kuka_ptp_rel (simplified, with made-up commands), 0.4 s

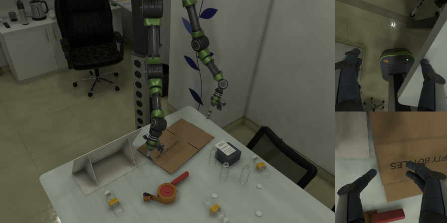R joints 52 16 49 -30 -48 -114, 340 -594 802, 4 18 -98, 19 97 18, 65, tips 0 -41 145, 12 41 147, -12 41 147. L joints -15 19 35 48 -60 67, 464 41 764, 0 0 -100, -19 -98 0, 126, tips 0 76 145, 12 -74 147, -12 -74 147. Torso joints 822. Base. Camera 1015 -1629 2131, -39 68 -62, 86 51 2

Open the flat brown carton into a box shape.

R: PTP_REL {A1 -1.17, A2 -0.23, A3 -1.58, A4 -1.08, A5 0.85, A6 2.46}
R: GRIP(65.5)
L: PTP_REL {A1 0.08, A2 -0.13, A3 0.20, A4 -0.01, A5 -0.10, A6 -0.03}
